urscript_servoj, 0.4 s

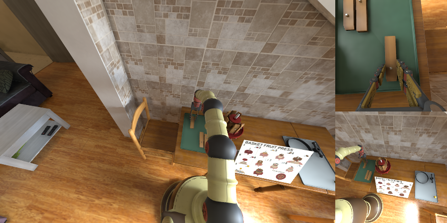R joints 1 69 14 46 2 68 5, 743 1 770, -28 4 -96, 12 99 1, 35. Torso joints 265. Base. Camera 57 198 1749, 61 6 -79, 9 -100 0
servoj([0.0135, 1.1973, 0.2372, 0.8075, 0.0401, 1.1807, 0.0838])
rq_move(188)
set_torso([0.265])
set_base([0.000, 0.000, 0.0000])

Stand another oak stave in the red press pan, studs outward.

servoj([0.0133, 1.0924, 0.2395, 0.8699, 0.0393, 1.2201, 0.0863])
rq_move(206)
set_base([0.000, 0.000, -0.0002])
